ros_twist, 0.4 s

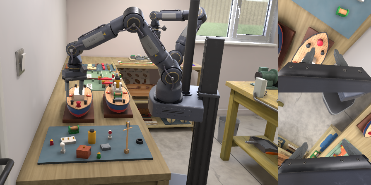R 228 -420 324, 0 1 -100, 43 90 1, 110. L 519 342 157, 4 -4 -100, 68 73 0, 59. Base. Camera 4 1571 563, 15 -95 -28, -98 -17 6

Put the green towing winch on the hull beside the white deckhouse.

right_twist: {linear: {x: 0.000, y: 0.001, z: 0.000}, angular: {x: 0.00, y: 0.00, z: 0.00}}
right_gripper: {position: 0.110}
left_twist: {linear: {x: -0.081, y: 0.202, z: -0.069}, angular: {x: 0.07, y: 0.06, z: -0.33}}
left_gripper: {position: 0.059}
cmd_vel: {linear: {x: 0.000, y: 0.000}, angular: {z: 0.000}}
